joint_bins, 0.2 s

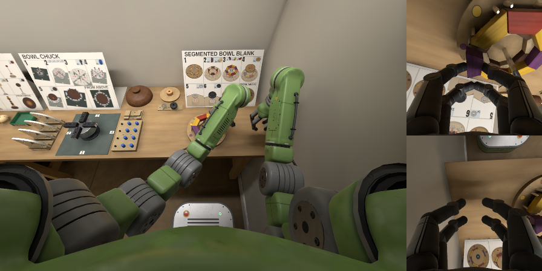R joints 9 -17 85 50 107 162 8, 483 -265 134, -1 0 -100, 0 100 0, 27, tips 18 -22 147, 18 21 147, -18 21 147, -18 -21 146. L joints -38 21 30 63 113 127 100, 573 -76 93, 37 17 -91, -40 91 1, 20, tips 18 18 146, 18 -18 146, -18 -5 142, -18 6 142. Torso joints 682. Base. Head 0 60. Camera 100 -2 711, 49 0 -87, 0 -100 0

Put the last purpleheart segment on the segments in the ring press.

128 128 128 128 128 128 128 55 128 128 128 128 128 128 128 128 128 128 128 128 128 128 127 128 129 126 130 11 128 128 128 128 128 128 128 128 128 128 128 128 128 128 128 128 128 128
